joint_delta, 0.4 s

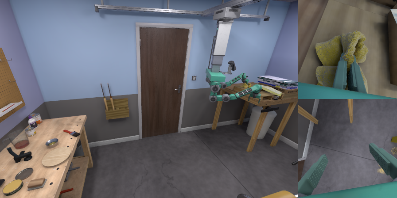R joints 6 0 87 39 141 150 -113, 539 -207 1239, 22 33 -92, 84 -54 1, 104. L joints 20 37 45 42 143 101 -24, 698 518 1289, 58 32 -75, 49 -87 0, 6. Torso joints 416. Base. Camera -441 -2218 1989, -25 88 -40, 96 27 0

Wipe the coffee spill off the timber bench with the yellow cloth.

R500500499500501499500500 L493489464503529437530499 B500500500
